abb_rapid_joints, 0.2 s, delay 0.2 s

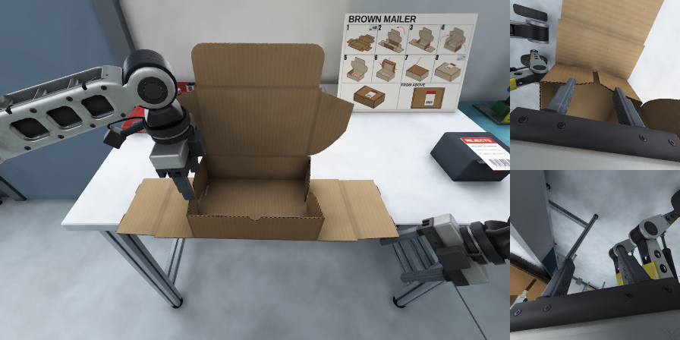R joints 85 88 -123 111 -53 39 -140, 320 -295 759, 14 64 -76, -73 -45 -52, 70. L joints 77 39 -75 108 81 -95 158, 425 127 885, 5 -6 -100, 100 2 5, 60. Torso joints 345. Base. Head 0 45. Camera 119 0 1221, 71 0 -71, 0 -100 0
T_ROB_R: MoveAbsJ [85.1,87.9,-122.8,110.7,-52.9,39.0,-139.7], vmax, fine, tool0;
T_ROB_R: g_MoveTo 69.5;
T_ROB_L: MoveAbsJ [77.0,39.0,-75.3,108.2,81.2,-95.2,158.1], vmax, fine, tool0;
T_ROB_L: g_MoveTo 59.9;
Set_torso [345.1];
Set_base [0.0,0.0,0.0];
Set_head [0.1,45.2];

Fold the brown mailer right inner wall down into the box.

T_ROB_R: MoveAbsJ [90.9,92.7,-113.5,119.8,-63.4,47.4,-131.9], vmax, fine, tool0;
T_ROB_R: g_MoveTo 69.6;
T_ROB_L: MoveAbsJ [76.1,39.1,-76.0,108.4,79.0,-93.8,158.4], vmax, fine, tool0;
T_ROB_L: g_MoveTo 58.5;
Set_base [-0.1,0.0,0.0];
